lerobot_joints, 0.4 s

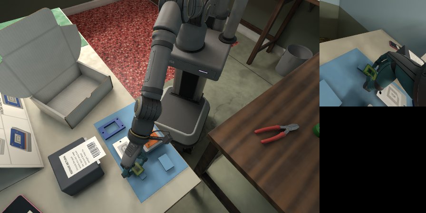R joints 3 57 12 69 -41 19 60, 686 47 8, 8 21 -97, 93 -36 0, 16, tips 14 18 91, 14 56 91, 5 37 60. Torso joints 505. Base. Camera 824 176 604, -54 -22 -81, -41 91 2
{"j1.pos": 3.4, "j2.pos": 56.8, "j3.pos": 11.7, "j4.pos": 69.4, "j5.pos": -40.7, "j6.pos": 19.1, "j7.pos": 60.0, "grip.pos": 20, "thumb_x.pos": 13.7, "thumb_y.pos": 17.9, "thumb_z.pos": 90.7, "index_x.pos": 14.5, "index_y.pos": 56.0, "index_z.pos": 91.4, "middle_x.pos": 5.1, "middle_y.pos": 37.0, "middle_z.pos": 59.6, "t1.pos": 505.3, "forward.pos": 0.0, "left.pos": 0.0, "turn_left.pos": 0.0}

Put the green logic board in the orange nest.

{"j1.pos": -2.4, "j2.pos": 41.5, "j3.pos": 5.2, "j4.pos": 87.7, "j5.pos": -47.6, "j6.pos": 22.8, "j7.pos": 72.9, "grip.pos": 15, "thumb_x.pos": 13.7, "thumb_y.pos": 20.3, "thumb_z.pos": 89.9, "index_x.pos": 14.8, "index_y.pos": 53.7, "index_z.pos": 90.6, "middle_x.pos": 5.1, "middle_y.pos": 37.1, "middle_z.pos": 57.5, "t1.pos": 506.7, "forward.pos": 0.0, "left.pos": 0.0, "turn_left.pos": 0.0}
